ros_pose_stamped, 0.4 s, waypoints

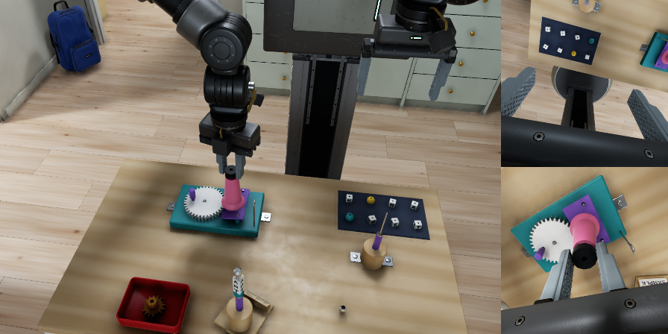R 461 -207 926, 0 0 -100, 29 96 0, 28. L 450 84 1140, 0 0 -100, 0 -100 0, 110. Base. Camera 1091 -86 1554, -71 -9 -70, -12 99 0
right_pose: {position: {x: 0.4613, y: -0.2074, z: 0.9261}, orientation: {x: 0.146, y: 0.989, z: -0.001, w: 0.001}}
right_gripper: {position: 0.0279}
left_pose: {position: {x: 0.4497, y: 0.0838, z: 1.1401}, orientation: {x: -1.000, y: 0.000, z: 0.000, w: 0.000}}
left_gripper: {position: 0.1100}
base: {forward: 0.0000, left: 0.0000, turn_left: 0.000}

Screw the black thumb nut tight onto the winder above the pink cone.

right_pose: {position: {x: 0.4605, y: -0.2076, z: 0.9259}, orientation: {x: 0.266, y: 0.964, z: -0.001, w: 0.001}}
right_gripper: {position: 0.0234}
left_pose: {position: {x: 0.4498, y: 0.0837, z: 1.1401}, orientation: {x: -1.000, y: 0.000, z: 0.000, w: 0.000}}
